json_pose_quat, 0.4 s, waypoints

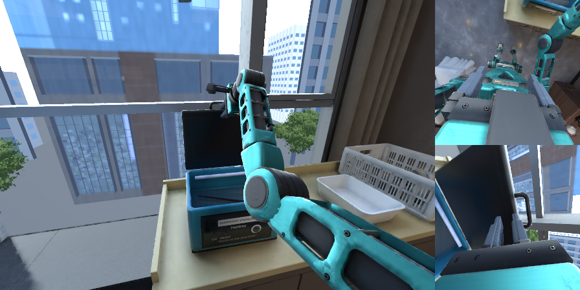R 757 -185 420, 87 10 -49, 49 -6 87, 23. L 283 23 592, 0 0 -100, 0 -100 0, 94. Camera 131 -20 521, 92 -20 -34, -21 -98 0
{"right": {"position": [0.757, -0.185, 0.420], "rotation": [0.315, 0.609, 0.611, 0.396], "gripper": 0.023}, "left": {"position": [0.283, 0.023, 0.592], "rotation": [0.000, 1.000, 0.000, 0.000], "gripper": 0.094}}

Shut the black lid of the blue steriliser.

{"right": {"position": [0.789, -0.185, 0.456], "rotation": [0.405, 0.565, 0.573, 0.435]}}
